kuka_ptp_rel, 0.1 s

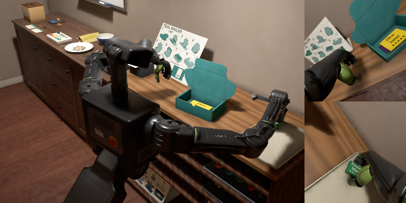R joints 77 49 -62 64 76 -65 -4, 643 -371 19, 0 -1 -100, 97 26 0, 61, tips 15 9 125, 21 85 125, 4 85 125, -12 86 122, -27 84 111. L joints 94 51 -69 113 72 -89 52, 488 183 136, 0 0 -100, -99 15 0, 47, tips 15 -16 124, 21 -78 125, 4 -78 125, -13 -79 121, -27 -80 109. Torso joints 312. Base. Camera -675 -811 878, 64 59 -50, 67 -74 -1

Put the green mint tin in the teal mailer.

R: GRIP(45.6)
R: SET_thumb({thumb_x -0.1, thumb_y 11.3, thumb_z 0.0})
R: SET_index({index_x 0.0, index_y -12.1, index_z 0.0})
R: SET_middle({middle_x -0.1, middle_y -11.9, middle_z -0.1})
R: SET_ring({ring_x 0.1, ring_y -12.2, ring_z 0.0})
R: SET_little({little_x 0.1, little_y -8.9, little_z 0.2})
